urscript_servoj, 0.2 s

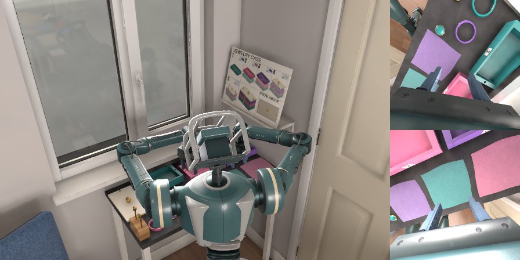R joints 103 45 -101 100 -81 86 35, 473 -205 119, 0 1 -100, 31 -95 -1, 63. L joints 101 25 -93 99 100 -91 32, 433 58 144, 0 1 -100, 68 73 0, 63. Torso joints 259. Base. Camera -979 203 1240, 85 -11 -52, -14 -99 -2
servoj([1.7967, 0.7884, -1.7673, 1.7378, -1.4146, 1.5039, 0.6112]) # right
rq_move(108) # right
servoj([1.7599, 0.4299, -1.6180, 1.7357, 1.7448, -1.5822, 0.5503]) # left
rq_move(108) # left
set_torso([0.259])
set_base([0.000, 0.000, 0.0000])

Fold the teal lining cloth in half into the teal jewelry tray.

servoj([1.7879, 0.7920, -1.7769, 1.7217, -1.4234, 1.4918, 0.7558]) # right
rq_move(120) # right
servoj([1.7609, 0.3839, -1.6323, 1.7119, 1.7408, -1.5624, 0.5210]) # left
rq_move(120) # left
set_base([0.000, 0.000, 0.0002])
